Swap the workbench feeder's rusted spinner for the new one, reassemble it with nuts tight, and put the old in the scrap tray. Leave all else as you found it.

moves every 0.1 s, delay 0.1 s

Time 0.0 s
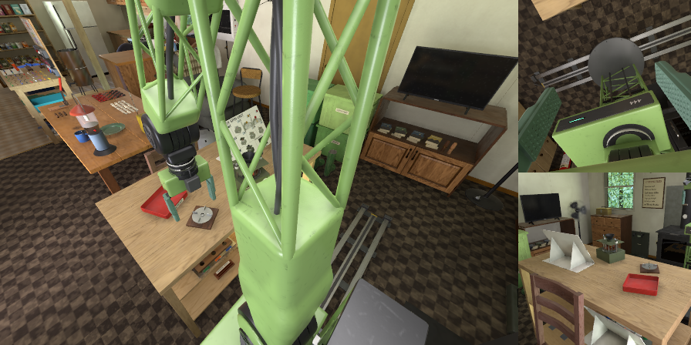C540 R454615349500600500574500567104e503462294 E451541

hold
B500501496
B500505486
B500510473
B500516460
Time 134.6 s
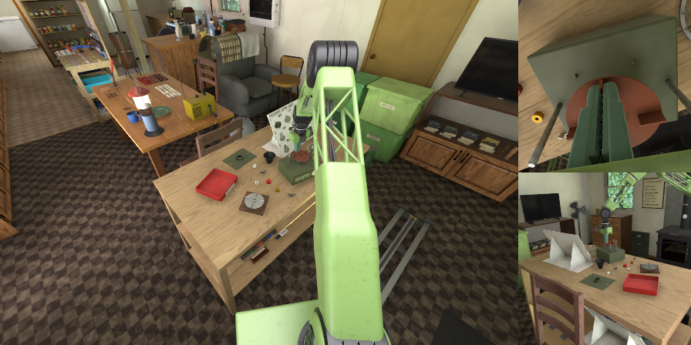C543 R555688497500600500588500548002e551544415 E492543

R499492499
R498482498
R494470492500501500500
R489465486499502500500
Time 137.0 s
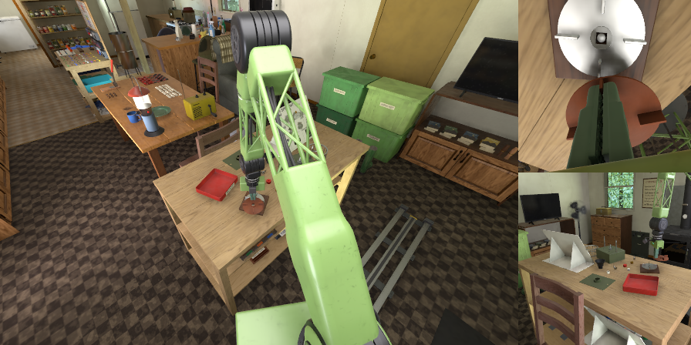C543 R489705415500600501600500502002e496528395 E492543

R473526466499504500500
R476529470500504500500
R485529480
R493525491
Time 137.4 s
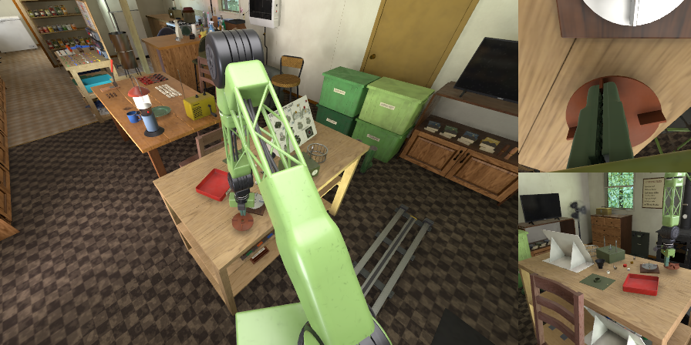C543 R480717402500600500600500497002e482538397 E492543

R498518498
R500512499500500501514
R500505499
R500501500500500500500
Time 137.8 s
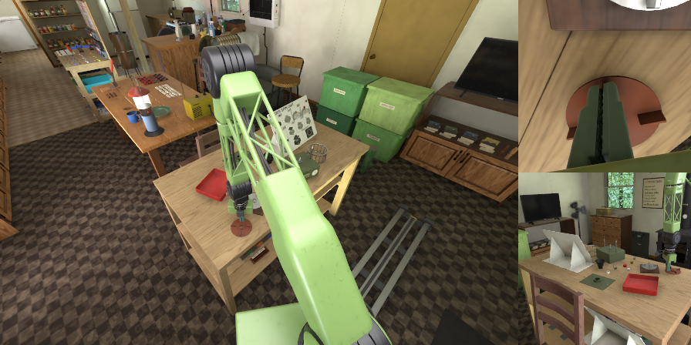C543 R479723401499600500600501497012e480544400 E492543

hold
hold
hold
R500492500
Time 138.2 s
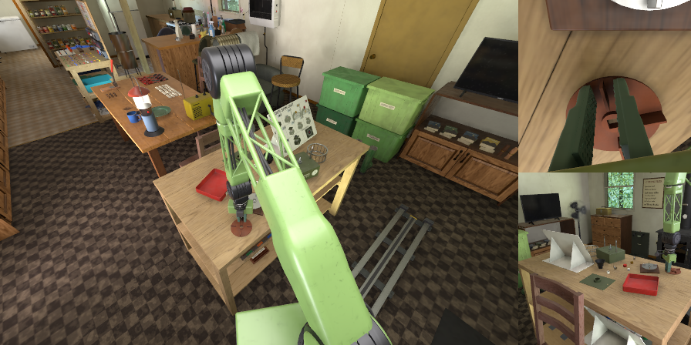C543 R479723402500600500600500497020e480544400 E492543

R501483502
R506474510500502500500
R511470521500504500500
R517477533500506500500
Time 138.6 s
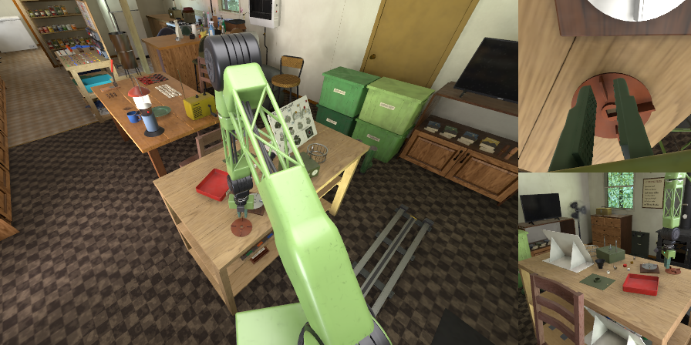C543 R481713406500600500600500494020e486534396 E492543

R521486541500509500500
R523493545499510500500
R523495544500510500500
R522496542500509500500
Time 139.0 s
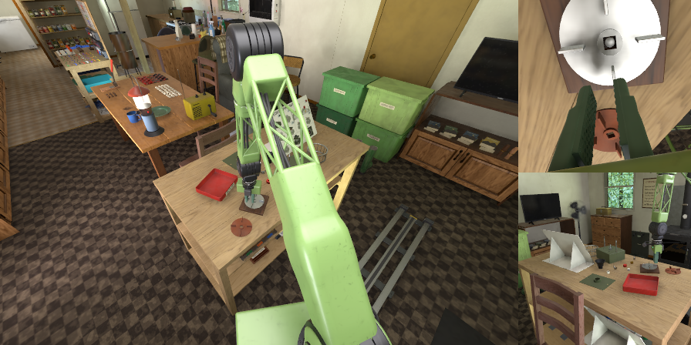C543 R491708425500600500598500480020e499533400 E492543

R519498538500508500500
R513502526501505500500
R507507513501502500500
R503506505
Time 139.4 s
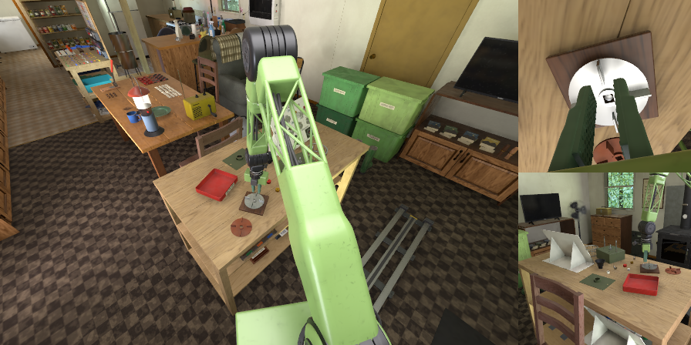C543 R497709437500600500596500472020e506535404 E492543

R501503501
hold
hold
R498507501
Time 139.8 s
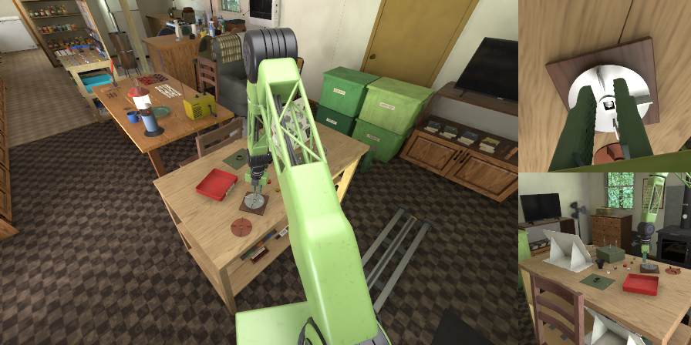C543 R497710437500600500596500472020e506536404 E492543

R496514502
R496518502
R499515501
R500509500
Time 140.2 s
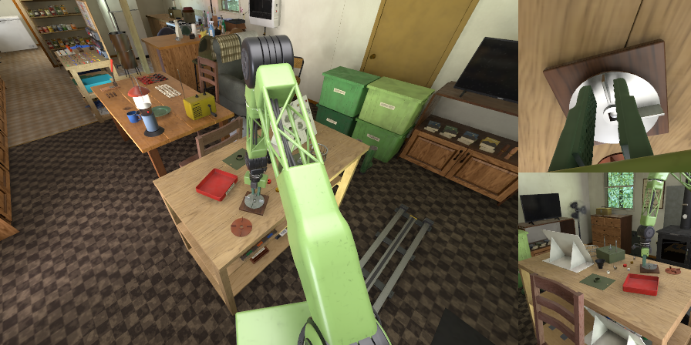C543 R496716438500600500596500472020e505542408 E492543

hold
R500500500
R501500500500500500480
hold
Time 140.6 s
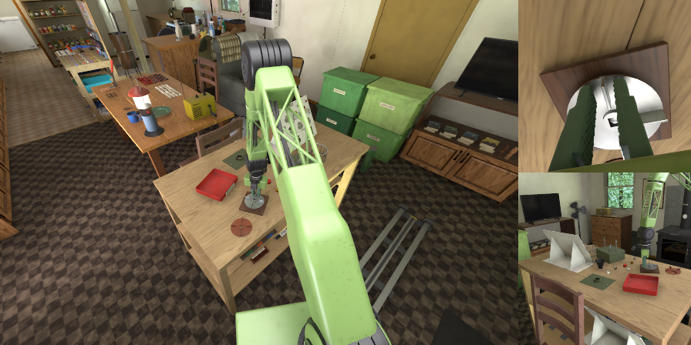C543 R496717438500600500596500472020e505542408 E492543

hold
hold
hold
hold
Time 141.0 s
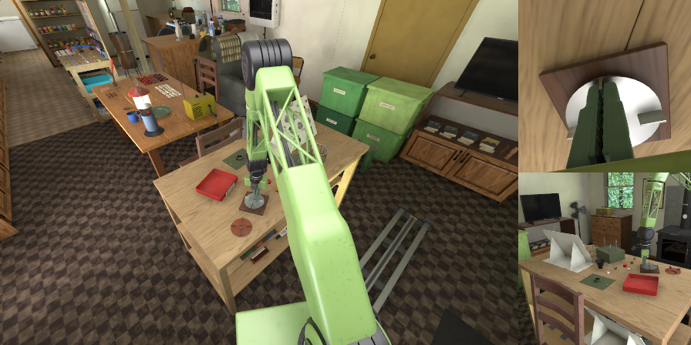C543 R496717438500600500596500472002e505542408 E492543

R500498500
R500492500
R500485500
R500483500
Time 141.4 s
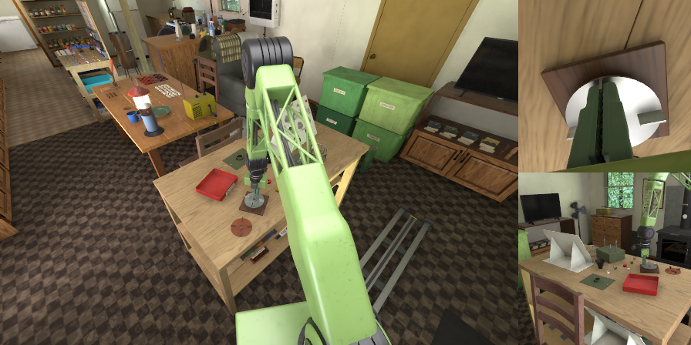C543 R496714438500600500596501472002e505540406 E492543

R500485500
R500491500
hold
hold
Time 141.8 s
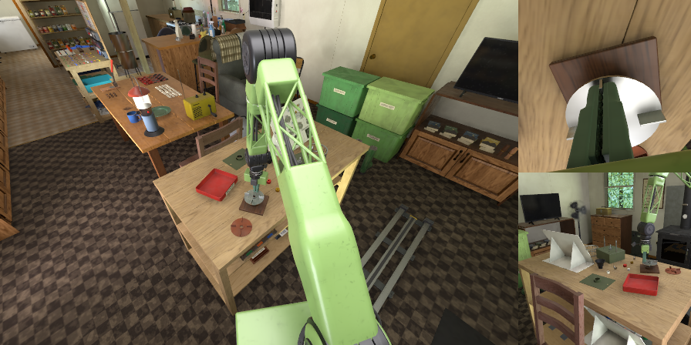C543 R496710438500600500596500472002e506536404 E492543

hold
R505494505500498500500
R511488512500496500500
R519480519500494500500
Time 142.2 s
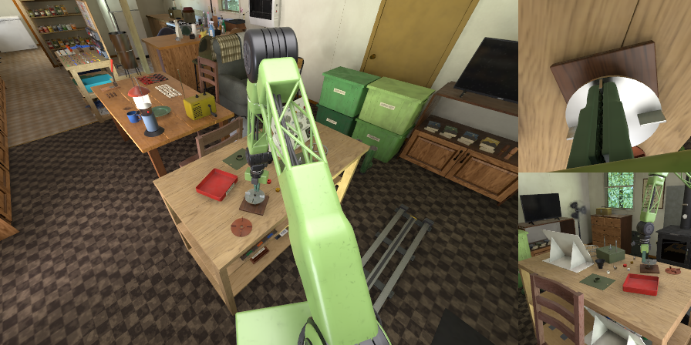C543 R498707440500600500597500475002e508535404 E492543

R525474525500492500500
R529469529500491500500
R530468530500490500500
R531469531500488499500
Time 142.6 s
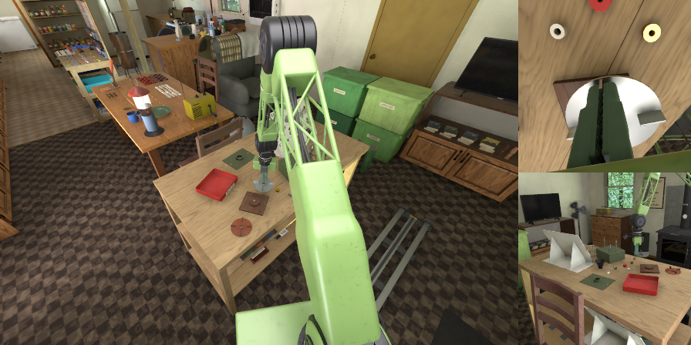C543 R510695452499600500599501488002e520528401 E492543

R531468531500487499500
R530468530500486500500
R531469531500486500500
R532472532500486500500
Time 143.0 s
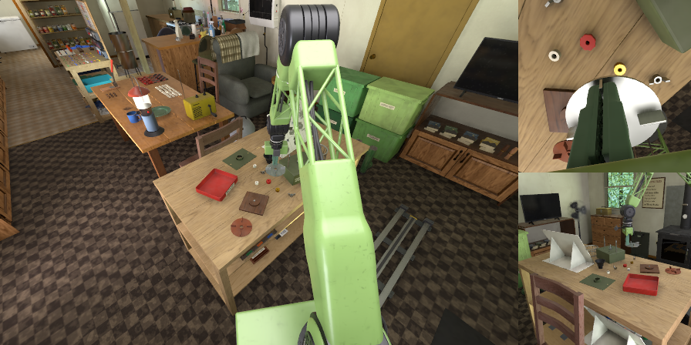C543 R524680466500600500600500510002e531523399 E492543

R533477533500485500500
R535487536500484500500
R537495538500485500500
R538500538500486499500
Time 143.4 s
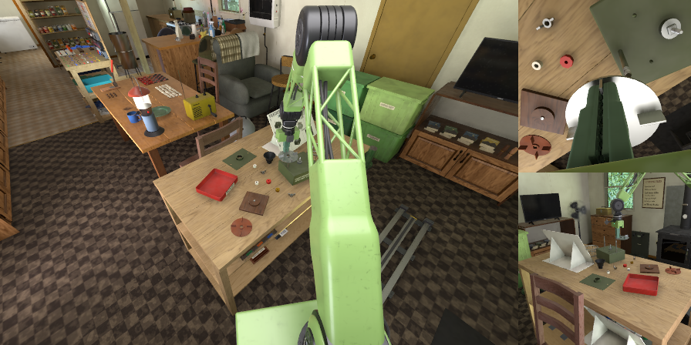C543 R539674482499600499595501533002e542527402 E492543

R537503537501487499500
R531514532501490500500
R524529524500493500500
R513540514501496500500
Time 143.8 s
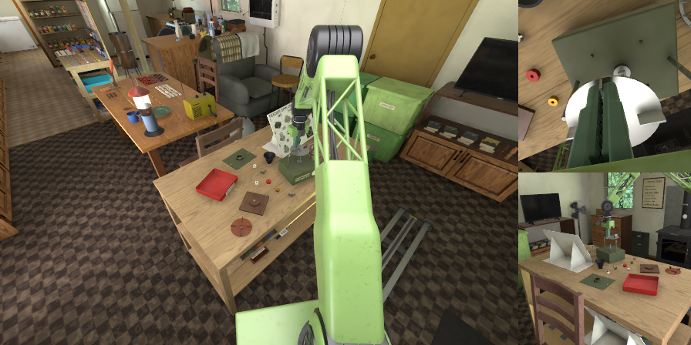C543 R553680496500600499588501547002e550539411 E492543

R505543505
R500535500
R499524500
R499511500
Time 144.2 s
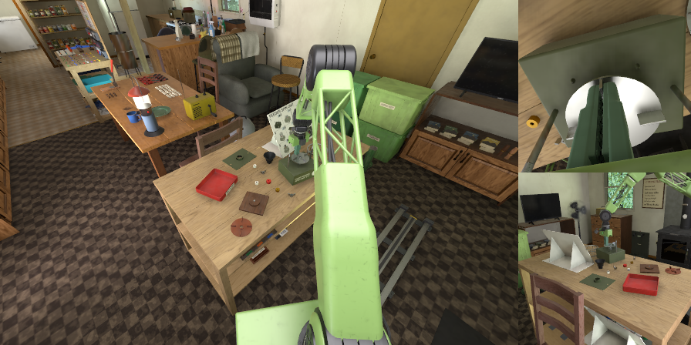C543 R555695497500600500587500548002e551548417 E492543

hold
hold
R500503499
R500507499
R500508499
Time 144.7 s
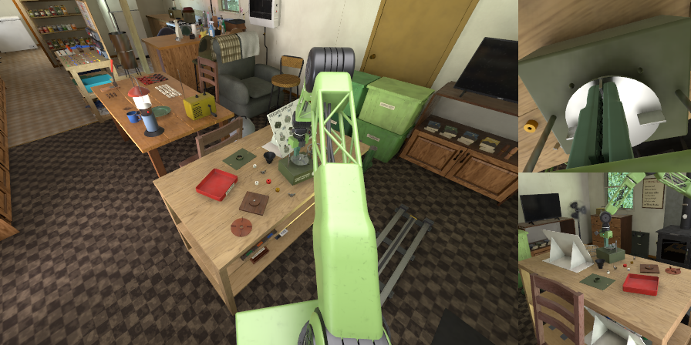C543 R555697497500600501588500548002e551550418 E492543

R500507500
hold
R500502500
R500502500500500500500
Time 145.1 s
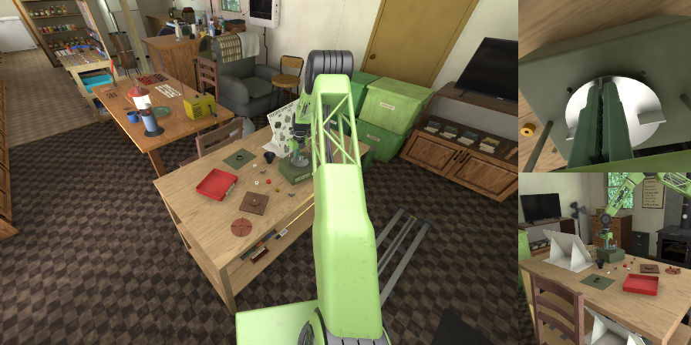C543 R555699497500600500587500548002e551551419 E492543

hold
R500502500500500500514
hold
hold
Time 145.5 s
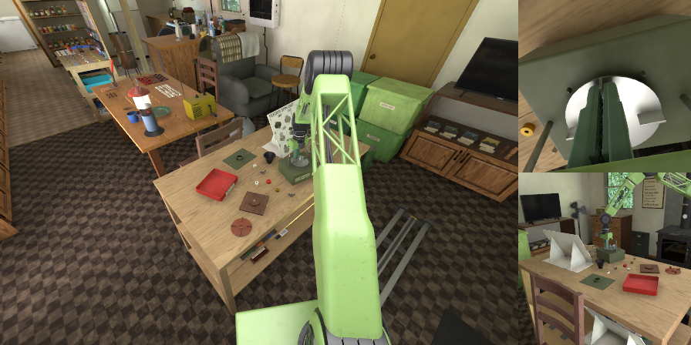C543 R555699497500600500587500548006e551552419 E492543

hold
R500498500
R500492500
R500483498500499500514
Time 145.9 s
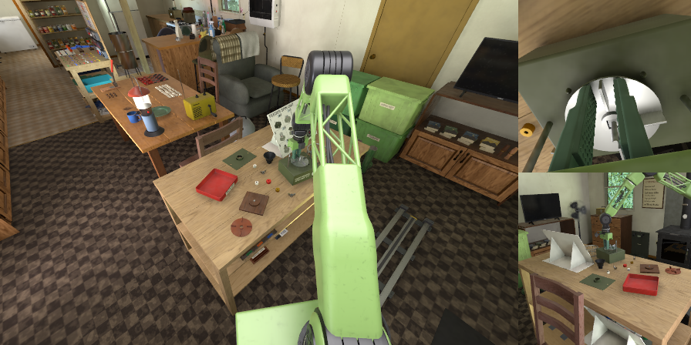C543 R555699497500600500587500548020e551550418 E492543

R501474490500497500500
R501471481500493500500
R502479467500487500500
R502493456500482500500
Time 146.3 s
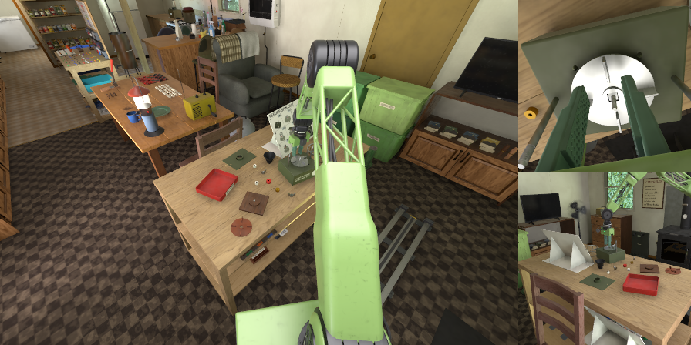C543 R555688491500600500583500556034e551538411 E492543

R499503452500478500500
R494506452500475500500
R484510456499473500500
R474514462499471500500
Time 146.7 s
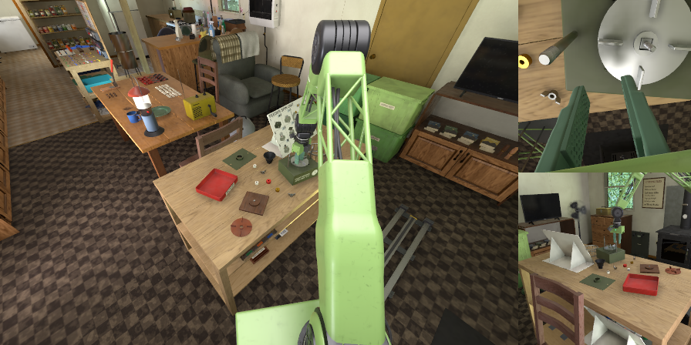C543 R553689470500600501559499581034e550530405 E492543

R467518468499471500500
R465520473499474500500
R465526480500480500500
R466533486500485500500
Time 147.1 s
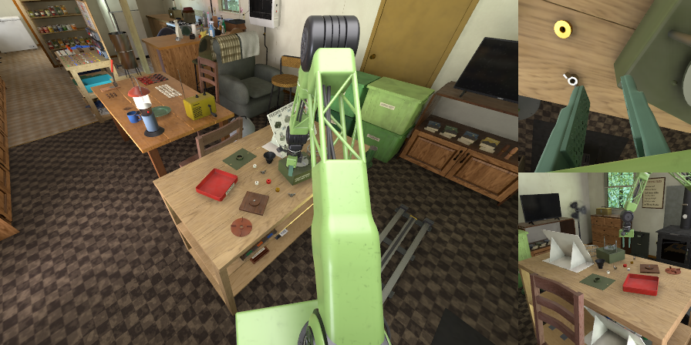C543 R539698457500600500521500598034e539532406 E492543

R470534489499488500500
R474531492500491500500
R483525495500495500500
R492518498500497500500
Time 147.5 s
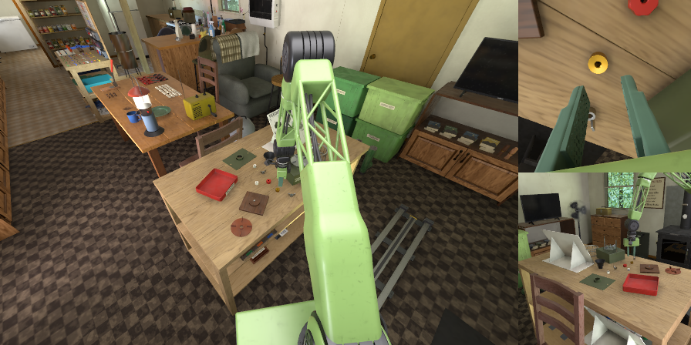C543 R527712452500600500505500600034e530541412 E492543

R498509500
hold
hold
hold
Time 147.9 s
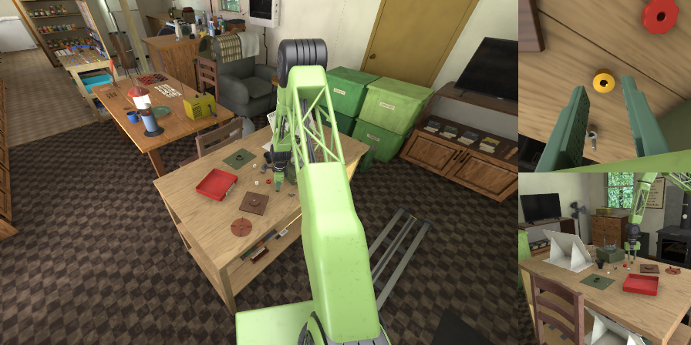C543 R526715452500600500503500600034e529543413 E492543

R500508499
R500515499
R500518500
R501515500
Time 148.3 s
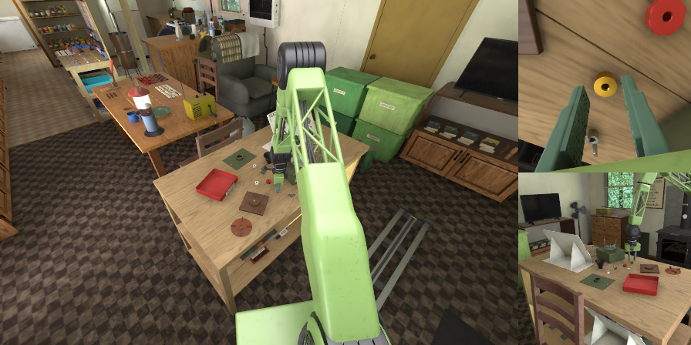C543 R526720452500600500503500600034e529547416 E492543

R501508500
R500503500
hold
R500500500500500500482
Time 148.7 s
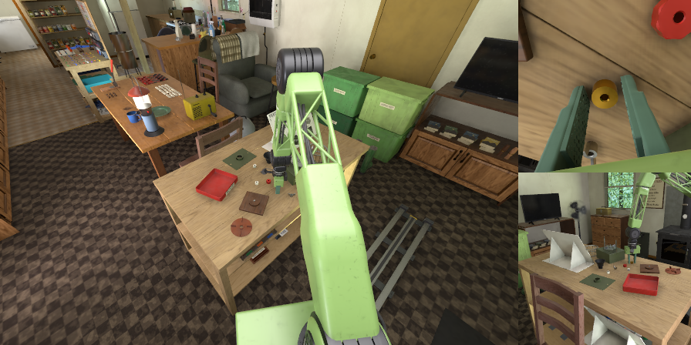C543 R526723452500600500503500600034e529549417 E492543

hold
hold
hold
hold
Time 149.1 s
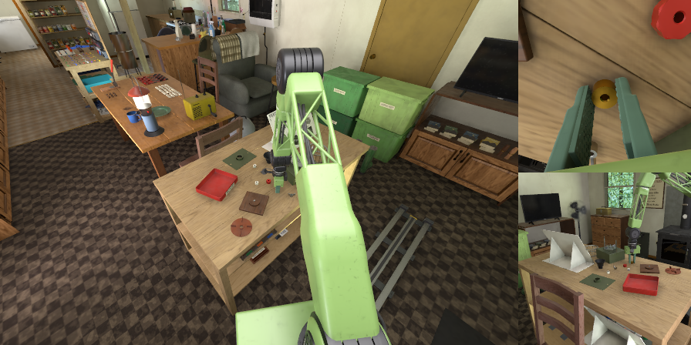C543 R526723452500600500503500600023e529549417 E492543

hold
R500496500
R500489500500500500490
R500483500
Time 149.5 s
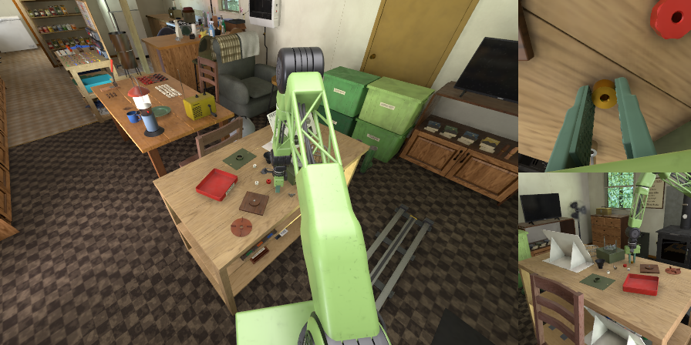C543 R526721452500600500503500600023e529548416 E492543

R500482500
R500487500
hold
hold
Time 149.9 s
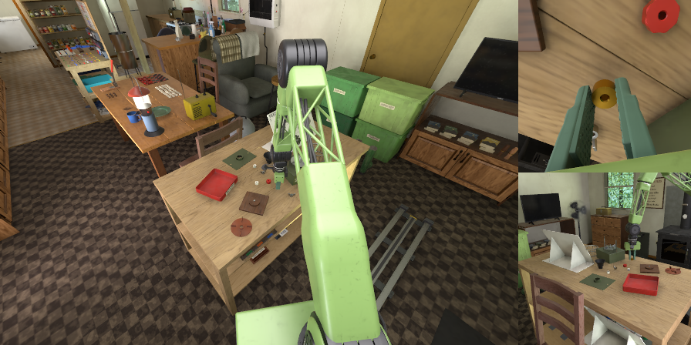C543 R526715452500600500503500600023e529543413 E492543

R500500500
hold
hold
R503493501
R508485503500501500500
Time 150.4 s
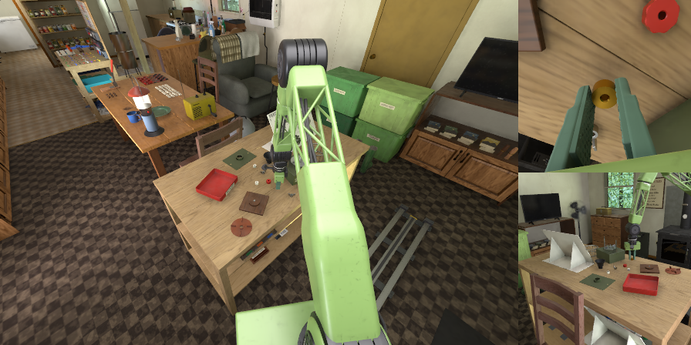C543 R526714452500600500503500600023e530542413 E492543

R514475505500502501500
R519468508500503501500
R524464511500503500500
R527465515500504499500
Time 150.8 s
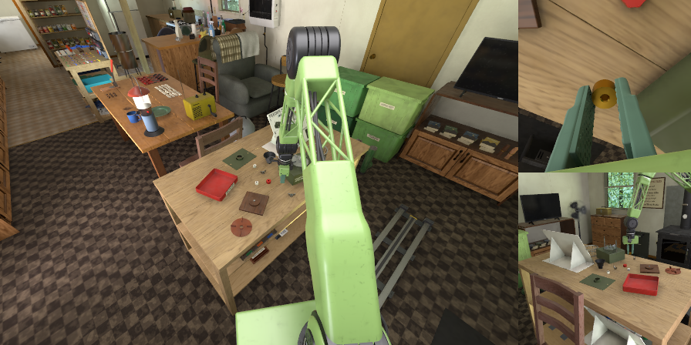C543 R534701455500600500507500600023e537533407 E492543

R531472521499506500500
R534479526500507500500
R533484532500508500500
R529485536500508500500
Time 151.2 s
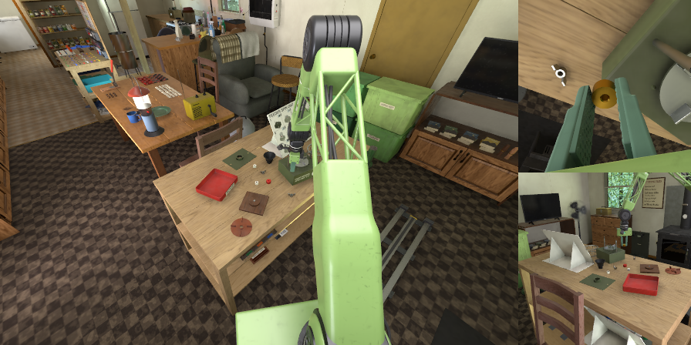C543 R548691467500600500517500598023e547530405 E492543

R525486539500507500500
R521487540500506499500
R516494538501505499500
R511502532501504500500
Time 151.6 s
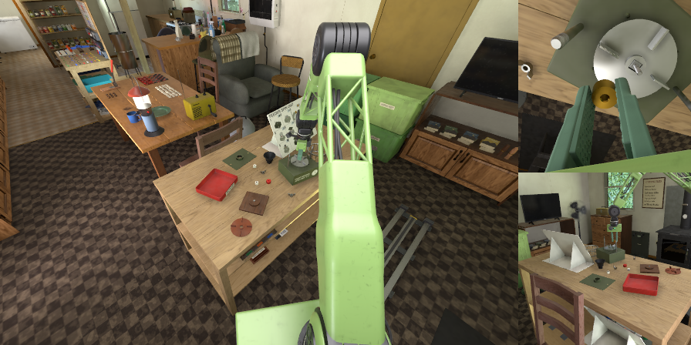C543 R558686484500600499527500596023e553535409 E492543

R506510519
R502513507501501500500
R500508501
hold
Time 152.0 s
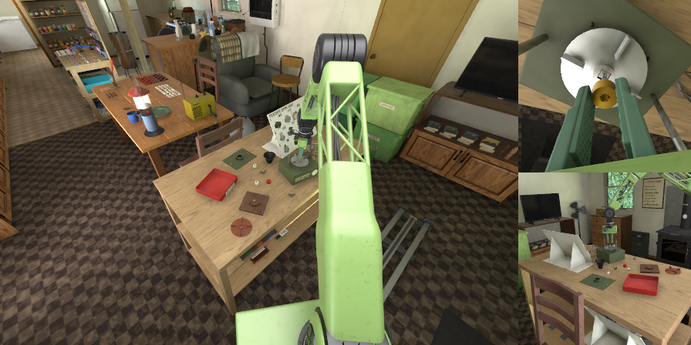C543 R559690489500600500529500596023e554540412 E492543

R500500499
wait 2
R500503500
R500506500
R500507500
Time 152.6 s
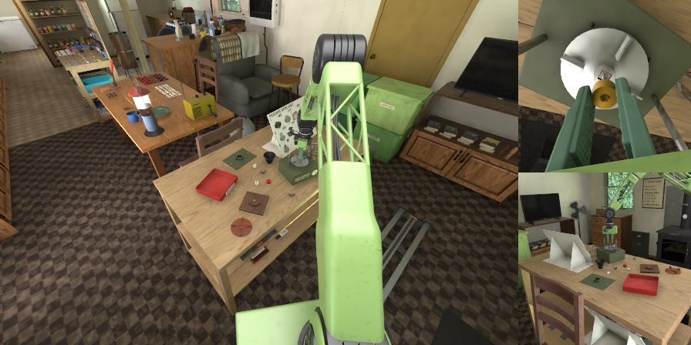C543 R559691489500600500529500596023e554541413 E492543

R500508500
R500511499
R500512499
R500510499
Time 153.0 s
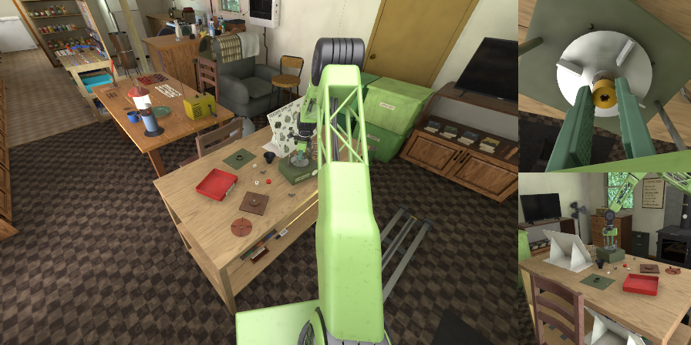C543 R559695489500600501529500596023e554544414 E492543

R500507499
R500504499
hold
hold
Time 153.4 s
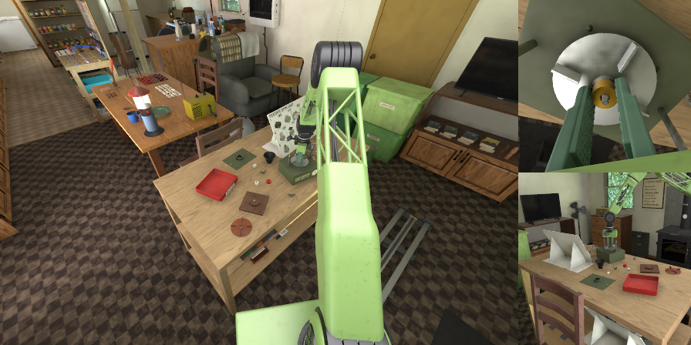C543 R559697489500600501529499596023e554545415 E492543

R500501499499500500511
hold
hold
hold
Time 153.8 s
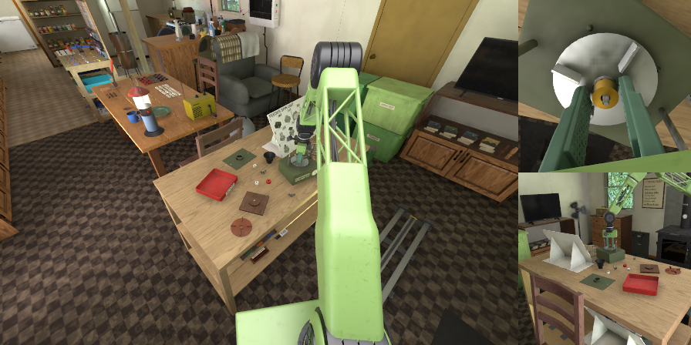C543 R559697489500600500529500596034e554545415 E492543

R500495500
R500487500
R497479493500502500500
R492476479500506500500
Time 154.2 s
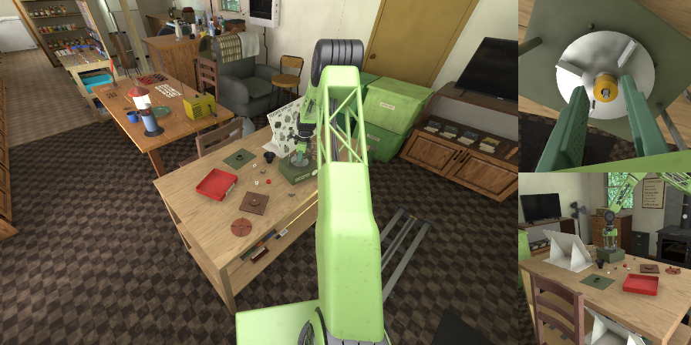C543 R559692487500600500530500595034e554541412 E492543

R484482467501511500503
R475496460500516500500
R467507462499520500500
R461511468499524500500
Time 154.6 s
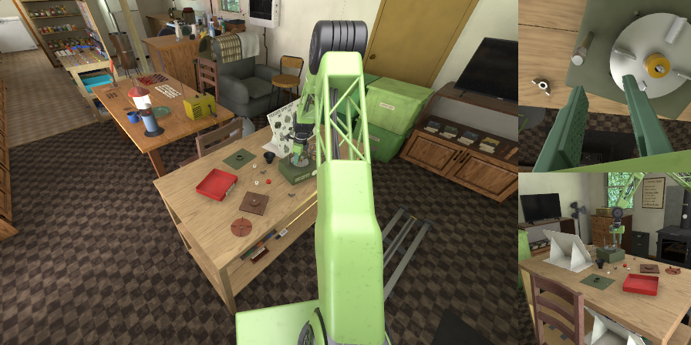C543 R548689472500600500551500586037e547531406 E492543

R455511476500525500500
R451513488500524500500
R451518497499522500500
R455526503499519501500
